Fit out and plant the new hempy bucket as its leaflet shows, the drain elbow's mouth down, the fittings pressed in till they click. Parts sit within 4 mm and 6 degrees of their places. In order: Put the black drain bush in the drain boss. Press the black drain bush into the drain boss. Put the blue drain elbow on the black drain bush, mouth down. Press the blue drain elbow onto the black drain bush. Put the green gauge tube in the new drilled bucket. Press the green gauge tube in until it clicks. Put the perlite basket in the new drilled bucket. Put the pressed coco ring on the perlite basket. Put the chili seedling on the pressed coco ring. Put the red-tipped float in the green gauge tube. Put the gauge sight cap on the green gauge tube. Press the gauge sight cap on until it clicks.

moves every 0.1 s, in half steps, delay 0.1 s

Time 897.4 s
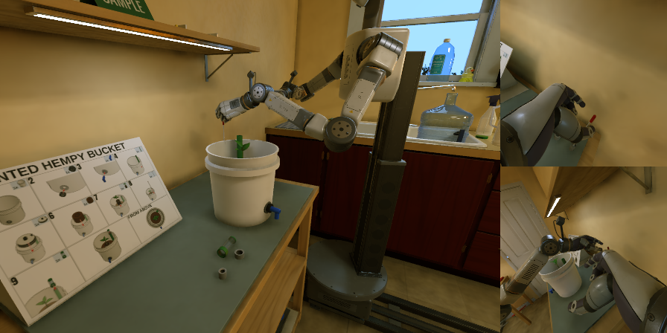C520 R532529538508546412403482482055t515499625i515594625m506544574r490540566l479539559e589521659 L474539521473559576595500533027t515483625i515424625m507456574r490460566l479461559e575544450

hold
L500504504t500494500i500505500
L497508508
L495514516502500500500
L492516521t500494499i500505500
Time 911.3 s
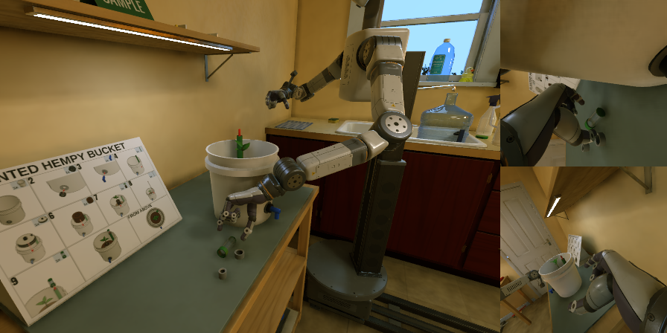C520 R532529538508546412403482482055t515499625i515594625m506544574r490540566l479539559e589522659 L488599395468583455591514460038t515490624i515417625m506456574r490460566l479460559e600538426

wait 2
L498504498t500495500i500505500
L498510498
L496520496t500495500i500505500
L496530496t500496500i500505500
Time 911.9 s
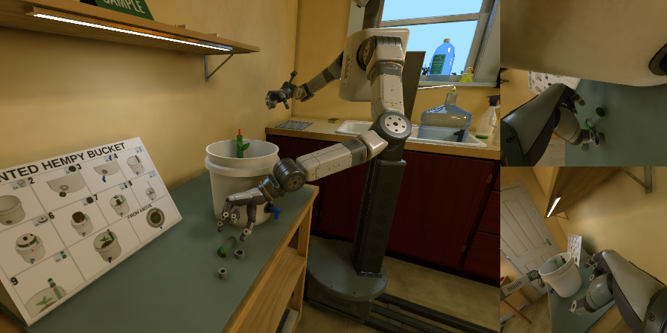C520 R532529538508546412403482482055t515499625i515594625m506544574r490540566l479539559e589522659 L488600395468583455591514460033t515486624i515421625m506457574r490460566l479460559e599537426

L495532494t500496500i500505500
L495528494i500505500
L496518496t500496500i500505500
L500510498t500496500i500505500
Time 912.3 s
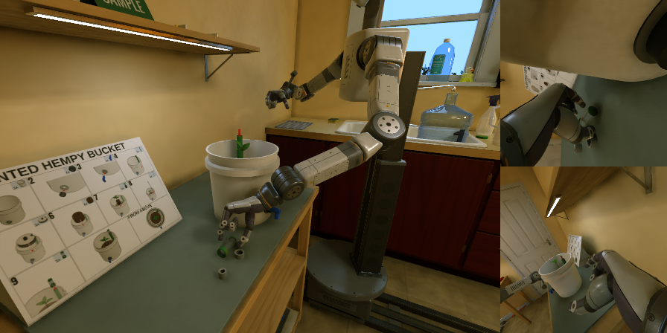C520 R532529538508546412403482482055t515499625i515594625m506544574r490540566l479539559e589522659 L487606394468584456591514460026t515482624i515426625m506457574r490460566l479460559e595538427

Lt500496500i500505500
L500504500t501496500i500505500
Lt501496500i500505500
Lt501496500i500506500
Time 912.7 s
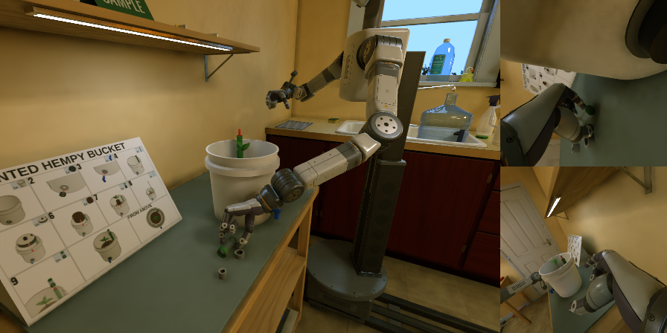C520 R532529539508546412403482482055t515499625i515594625m506544574r490540566l479539559e589522659 L487607393468583455591514460019t514478624i515432626m506457574r490460566l479460559e594538428

Lt501496500i500506500
Lt502495500i500506500
Lt502495500i500506500
Lt502495500i501506500
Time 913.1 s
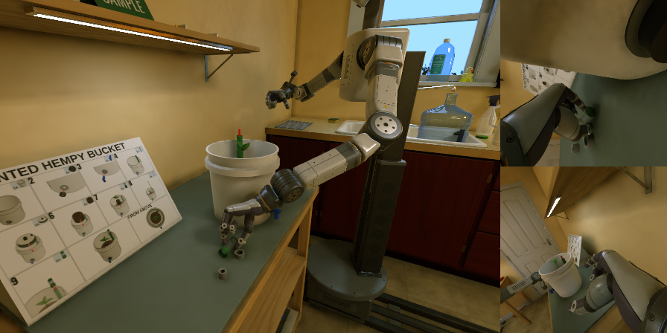C520 R532529539508546412403482482055t515499625i515594625m506544574r490540566l479539559e589522659 L487608393468583455591514460012t513475624i516439626m506457574r490460566l479460559e594538428

Lt502497500i501504499
Lt502491498i501510496m500500498r500500499l500500499
Lt503484496i502516494m501500497r500500497l500500497
Lt503482494i503517493
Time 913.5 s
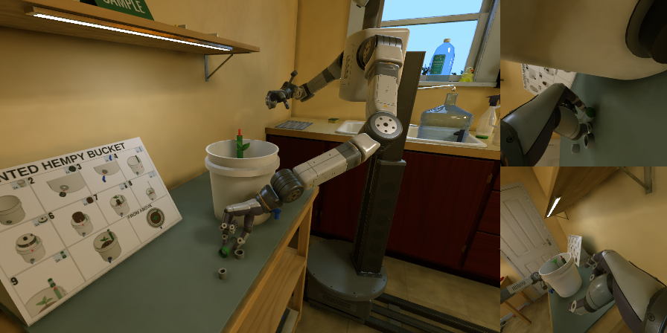C520 R532529539508546412403482482055t515499625i515594625m506544574r490540566l479539559e589522659 L487607393468583455591514460011t513474625i516441626m506456574r490460566l479460559e594538428

Lt503480495i503517494m500500497r500500497
Lt503484496i502515495m500500497r500500497l501499498
L500500500t503490498i501510497m500500497l501499498
L500496500t503487497i502513496m500500497r500500497l501499498
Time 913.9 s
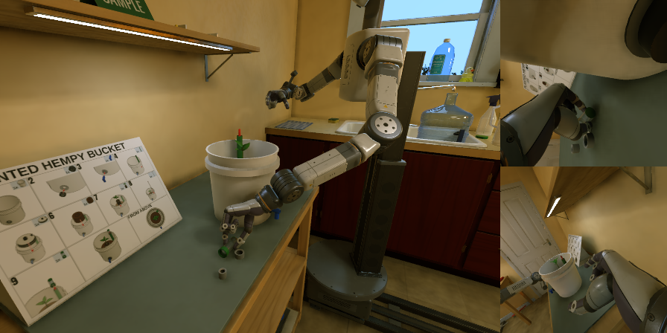C520 R532529538508546412403482482055t515499625i515594625m506544574r490540566l479539559e589522659 L487608393468583455591514460009t513473624i516441626m506456569r491460561l479460555e595538428

L500490500t503491498i502509497m500500497r499500497l500500498
L502474498502498500500t502491498i501509497m500500497l500500498
L506456497504498502500m500500497r500499498l500500498
L511434493508496505500t501491498
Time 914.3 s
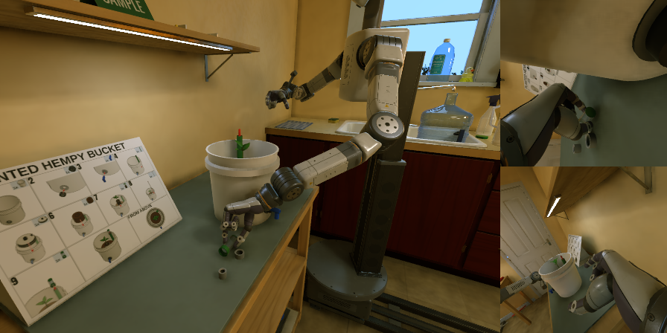C520 R532529538508546412403482482055t515499625i515594625m506544574r490540566l479539559e589522659 L487604393468584456591515461010t514473624i516441626m507456566r490460558l479459553e597537426

L519416491515492507500
L525402492523490510500m500499499r499499499l500499499
L529392494529490512500t501490498i502510497
L526390502533490511500t501488497i502512496m500499499r499499499
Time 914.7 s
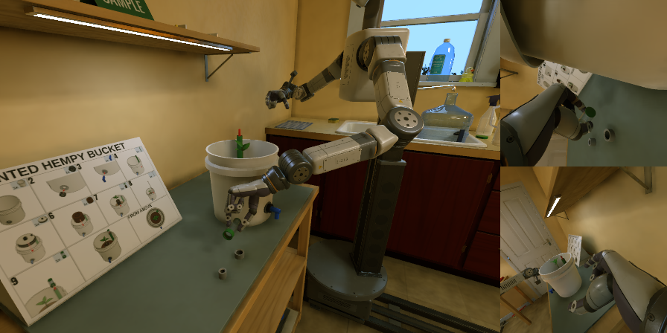C520 R532529538508546412403482482055t515499625i515594625m506544574r490540566l479539559e589521659 L490589392466586463592522467010t514473624i516441626m507456564r490459557l479459552e605533420

L523388512535490511500t501486497i502513496r500499499
L518392522535490509500t501485496i502515495m500500499
L516392529535492509500t502483495i503516494
L513396539538492507500t502482495i503518493
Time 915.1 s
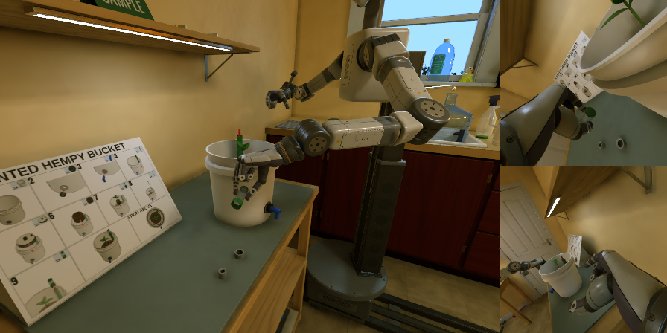C520 R532529538508546412403482482055t515499625i515594625m506544574r490540566l479539559e589521659 L495564396460590484591537483010t514473624i516441626m507455563r490458556l478458551e617526414

L510400547540494505500
L508406555540494503500
L505412561538494501500
L503420566538492499500t501487497i502513496
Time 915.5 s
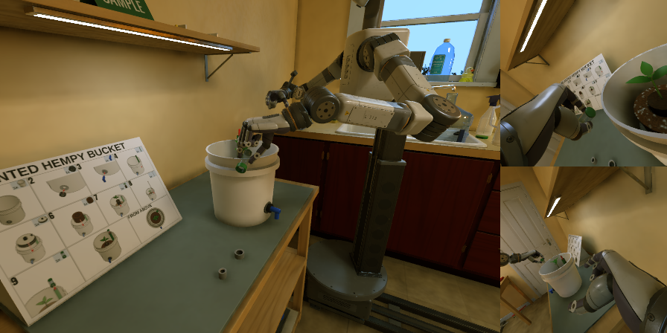C520 R532529538508546412403482482055t515499625i515594625m506544574r490540566l479539559e589522659 L498543407457590507590543498010t514473624i516441626m507455563r490458556l478458551e619525414

L500426570540492497500t502489497i502511496
L500436572540492497500t502491498i502510497
L498444576539492495500i502509497
L496452578539492493500t501491498
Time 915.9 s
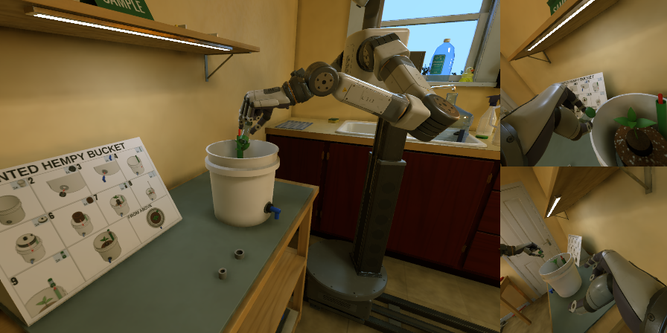C520 R532529538508546412403482482055t515499625i515594625m506544574r490540566l479539559e589522659 L498529422458586529591539515011t514473624i516441626m507455563r490458556l478458551e617525414

L494462578539492493500t501489498i501510497
L492472576539490493500t501490498
L492480574539488493500
L492488572539488491500t501491498i501509497
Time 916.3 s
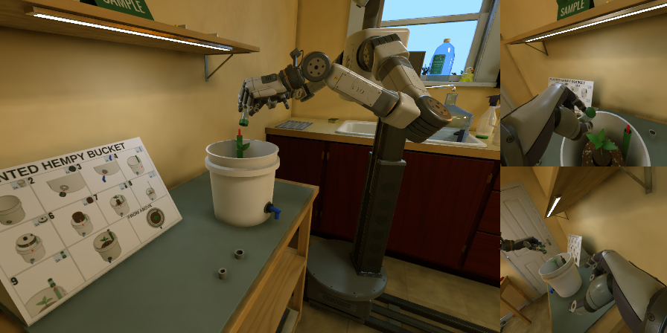C520 R532529538508546412403482482055t515499625i515594625m506544574r490540566l479539559e589522659 L497521439459578548591529531010t514473624i516441626m507455563r490458556l478458551e612527415

L490498567537488491500m500500501
L489510563537488491500
L487520557537488493500
L488528549537488495500
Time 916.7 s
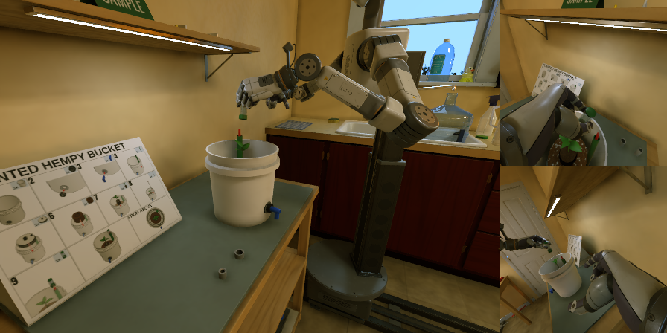C520 R532529538508546412403482482055t515499625i515594625m506544574r490540566l479539559e589522659 L495521453459565564589513544010t514473624i516441626m507455564r490458556l478458551e608533420

L491534539532490497500
L494532526524494496500
L497524512514498497500
L498514504
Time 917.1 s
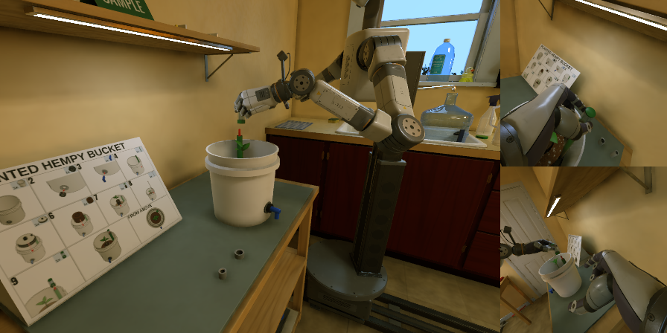C520 R532529539508546412403482482055t515499625i515594625m506544574r490540566l479539559e589522659 L493526461456552573586500551010t514473624i516441626m507455564r490458556l478458551e609540427

L500506500502500500500
hold
L500500500
hold
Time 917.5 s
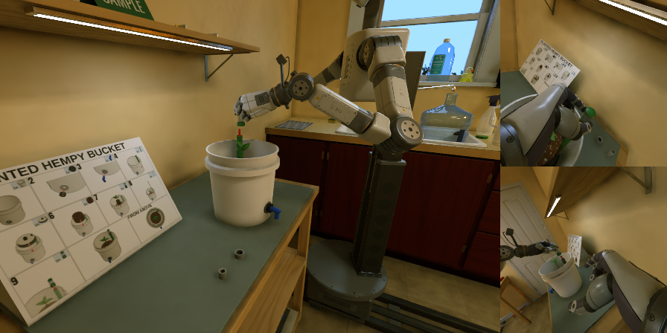C520 R532529538508546412403482482055t515499625i515594625m506544574r490540566l479539559e589522659 L493528461456551574586499551010t514473624i516441626m507455564r490458556l478458551e609541427

hold
L498502500
L496502500
L494504500500500498500
L494506500
L496510498
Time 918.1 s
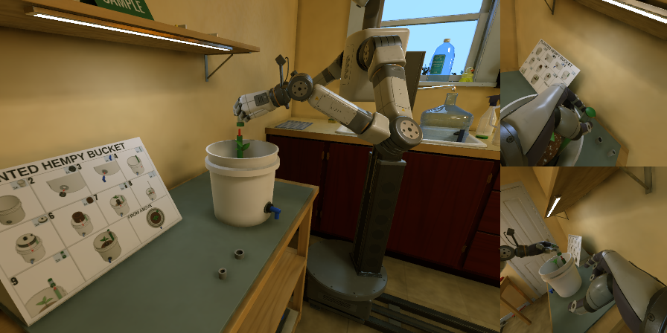C520 R532529538508546412403482482055t515499625i515594625m506544574r490540566l479539559e589522659 L492528461457551574586499551010t514473624i516441626m507455564r490458556l478458551e608541427

L498514498502500500500
L498522500
L500528500
L500530500
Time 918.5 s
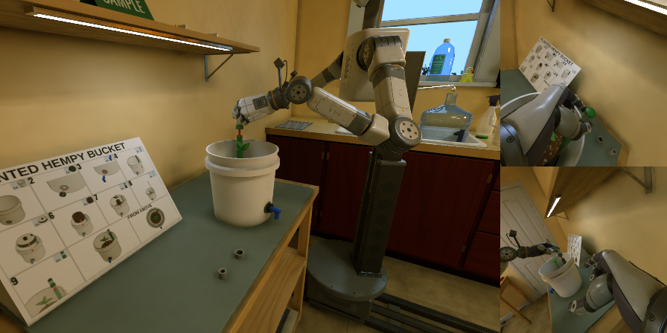C520 R532529538508546412403482482055t515499625i515594625m506544574r490540566l479539559e589522659 L491532461457551575586498551010t514473624i516441626m507455564r490458556l478458551e609542429

L500528500
L500524500
L500520500
L500512500
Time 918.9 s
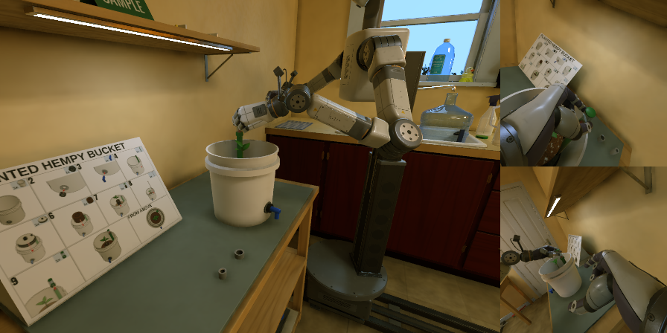C520 R532529538508546412403482482055t515499625i515594625m506544574r490540566l479539559e589522659 L491537461457551575586498551010t514473624i516441626m507455564r490458556l478458551e611543430

L500506500
hold
hold
hold
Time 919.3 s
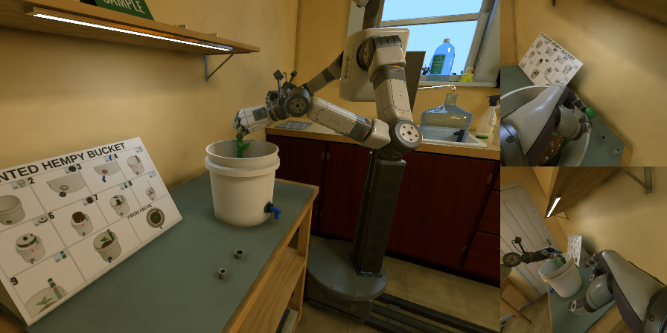C520 R532529538508546412403482482055t515499625i515594625m506544574r490540566l479539559e589522659 L491539461457551575586498551010t514473624i516441626m507455564r490458556l478458551e611544430

Lt500495499i501505499
Lt500501500i500501500
Lt500502500i500498500
Lt500504500i499496500
Lt501509500i499486499m500500502r500501502l500501501
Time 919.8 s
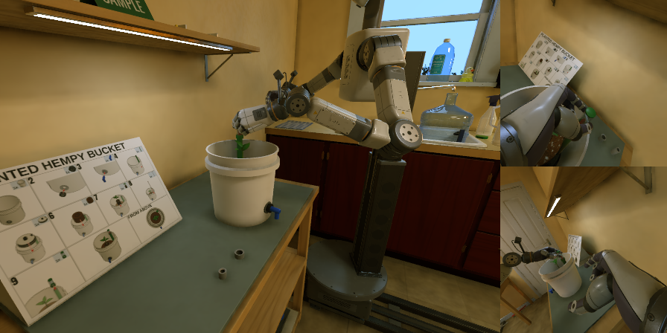C520 R532529538508546412403482482055t515499625i515594625m506544574r490540566l479539559e589522659 L491538461457551575586498551014t513476624i515439626m507455564r490458556l478458551e611544430

Lt501509500i499486499m500502504r500503503l500502504
Lt501503500i500490499m500503505r500502506l500501503
Lt501499500i500497500m500501507r500501504l501501505
Lm499500506r500500503
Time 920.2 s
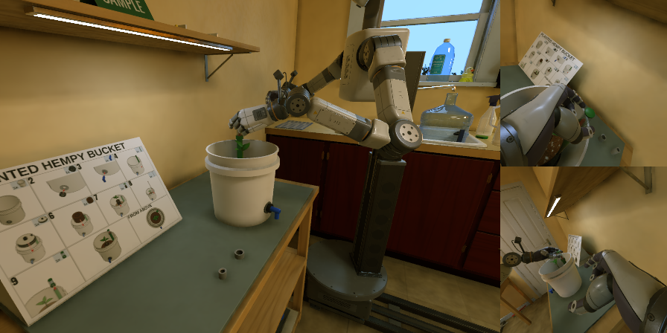C520 R532529538508546412403482482055t515499625i515594625m506544574r490540566l479539559e589522659 L491538461457551575586498551025t514482624i515426625m507458569r490460561l478460555e611544430

Lr500500502l500500503
Lm500499502r500500502l500500502
Lr500500502l500500502
L500496500r500500502
L500488500m500500501r500500502
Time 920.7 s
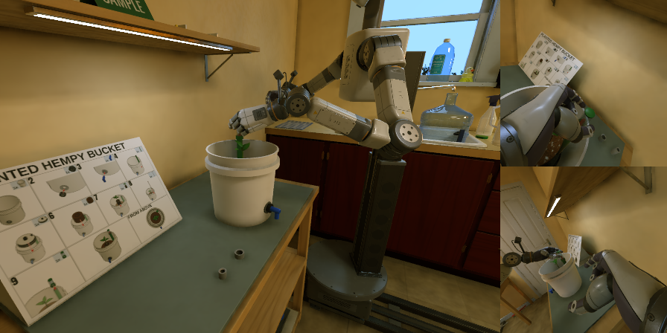C520 R532529538508546412403482482055t515499625i515594625m506544574r490540566l479539559e589522659 L491538461457551575586498551025t515481625i515426626m507456574r490460564l478460559e611543430

L502474500
L504462502
L511460507
L525470512498500502500
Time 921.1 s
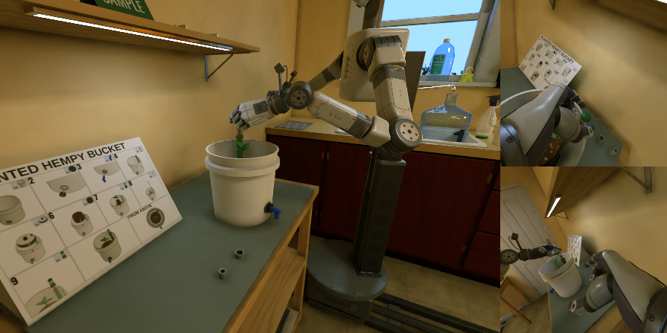C520 R532529538508546412403482482055t515499625i515594625m506544574r490540566l479539559e589522659 L492532461457551575586498551025t515481625i515426626m506457574r490460566l478460559e610542429

L533486517
L533500517500500502500
L523512512
L511518507
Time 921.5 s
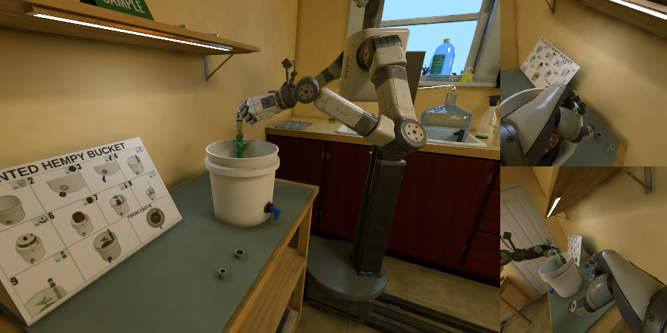C520 R532529538508546412403482482055t515499625i515594625m506544574r490540566l479539559e589522659 L498530464456551574586500551025t515481625i515426626m506457574r490460566l478460559e614543429

L502522502
L500528502
L502534502
L500540502i498500500
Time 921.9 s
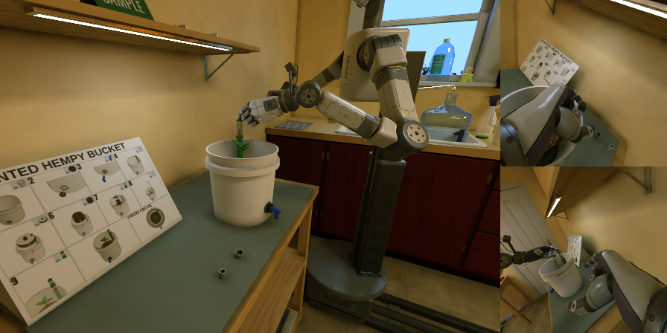C520 R533529539508546412403482482055t515499625i515594625m506544574r490540566l479539559e589521659 L499532465455550574586502551024t515481625i518427626m506457574r490460566l478460559e617544431

R496502498500500500500 L498542500i496500500
L496542498
Li493503500
L494540502i493503499
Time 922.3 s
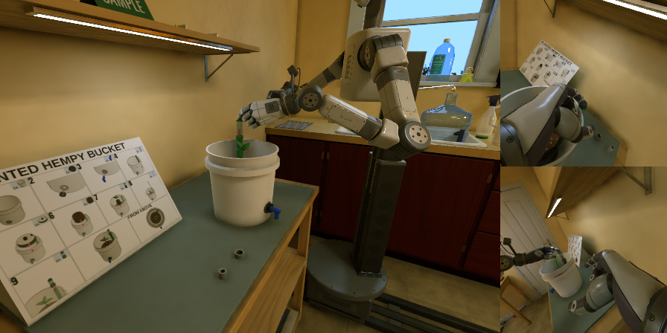C520 R533529539508546412403481482055t515499625i515594625m506544574r490540566l479539559e589522659 L500533464453548574586505551026t515481625i520424626m506457574r490460566l478460559e618545432

Li492504499
hold
Li491505499
hold
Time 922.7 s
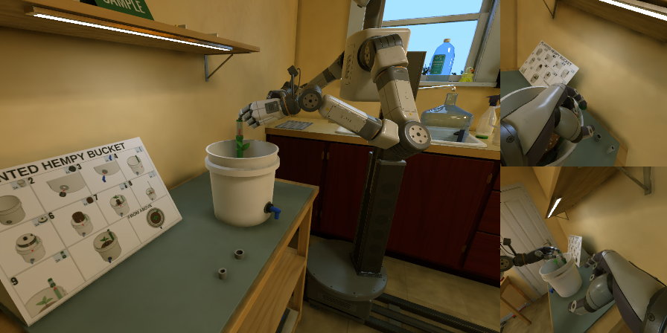C520 R533529539508546412403481482055t515499625i515594625m506544574r490540566l479539559e589522659 L499533465453548574586506551026t515481625i519424626m506457574r490460566l478460559e618545432

L494538502i491506499
L494532502
L494522500i492507499
L494512500
L496500500
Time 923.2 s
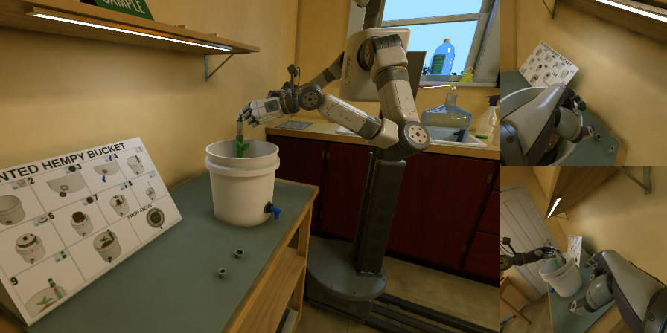C520 R533529539508546412403481482055t515499625i515594625m506544574r490540566l479539559e589522659 L499532465453549574586505551025t515481625i515426626m506457574r490460566l478460559e617545431

L498492498
L500486498
L500482500i497501499
Li500498500
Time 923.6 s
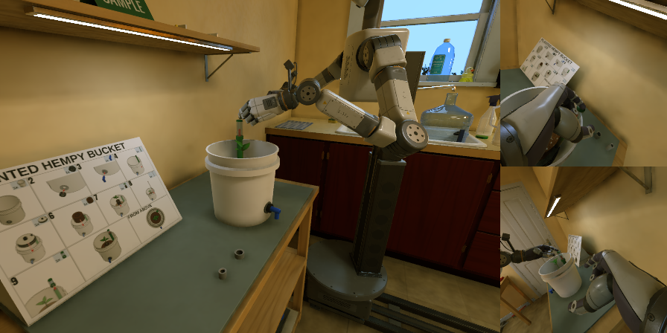C520 R532529538508546412403482482055t515499625i515594625m506544574r490540566l479539559e589522659 L499530464456551574586500551023t515481625i514429626m506457574r490460566l478460559e615544430

Li500497500
Li501497500
hold
hold
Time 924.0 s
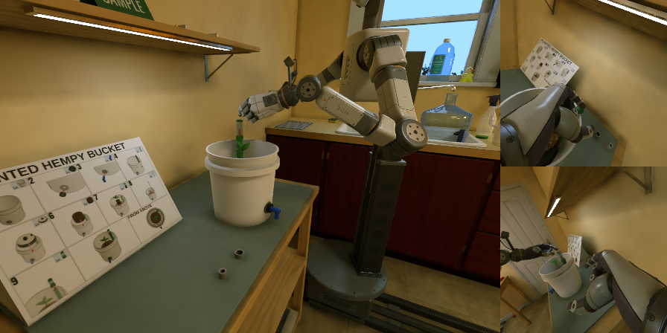C520 R532529539508546412403482482055t515499625i515594625m506544574r490540566l479539559e589522659 L499529464456551574586500551024t515481625i515427625m506457574r490460566l478460559e614543429

L502492500498500502500
L502480498
L503454492496500506500
L501432484493500507500
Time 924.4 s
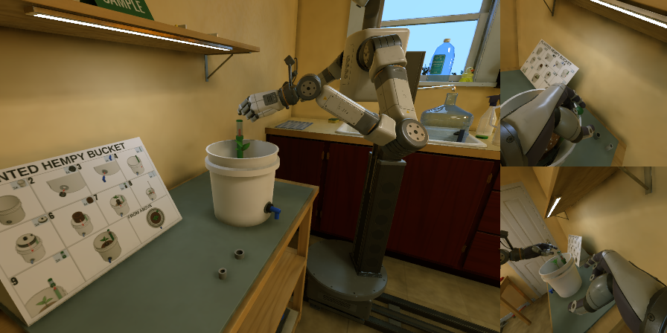C520 R532529539508546412403482482055t515499625i515594625m506544574r490540566l479539559e589522659 L499526464456551574586501551025t515481625i515426625m506457574r490460566l478460559e613542428

L502416472491500509500
L503410462491498511500
L507418458493498511500e492466469
L509434463495496512500
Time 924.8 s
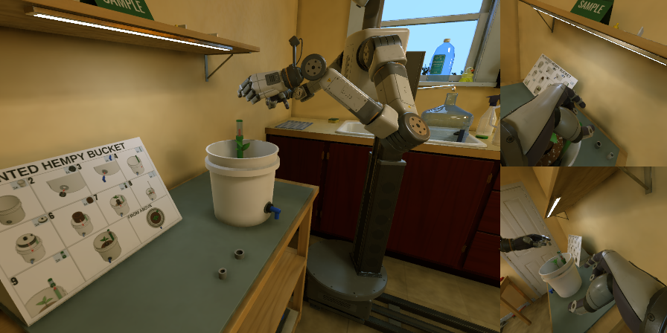C520 R532529538508546412403482482055t515499625i515594625m506544574r490540566l479539559e589522659 L499511459452552571585509551025t515481625i515426625m506457574r490460566l478460559e610537423

L506458474497496508500
L503478486
L500490494500498502500
hold
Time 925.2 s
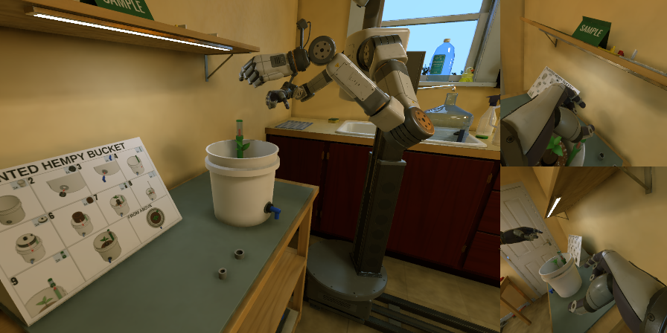C520 R532529538508546412403482482055t515499625i515594625m506544574r490540566l479539559e589522659 L500501453448551568584515553025t515481625i515426625m506457574r490460566l478460559e610533420

hold
hold
hold
hold
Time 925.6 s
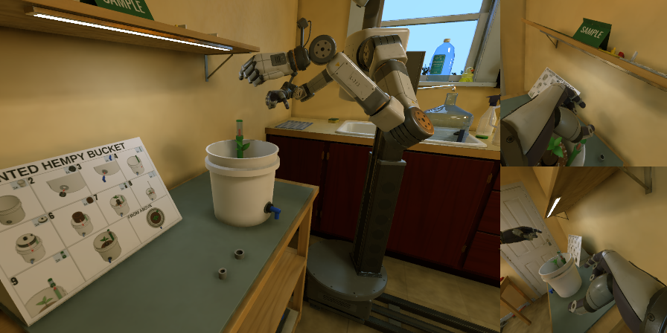C520 R532529538508546412403482482055t515499625i515594625m506544574r490540566l479539559e589522659 L500501453447551568583516553025t515481625i515426625m506457574r490460566l478460559e610533420

hold
hold
hold
hold
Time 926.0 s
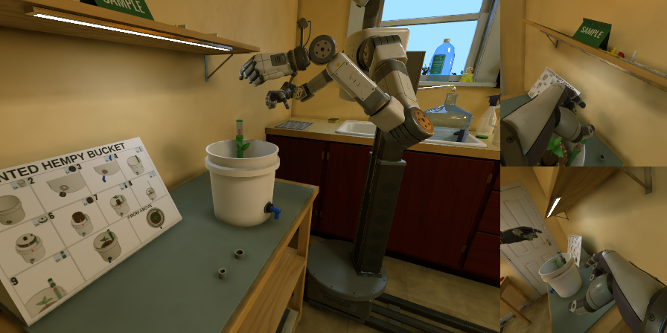C520 R532529538508546412403482482055t515499625i515594625m506544574r490540566l479539559e589522659 L500501453447551568583516553025t515481625i515426625m506457574r490460566l478460559e610534420

done
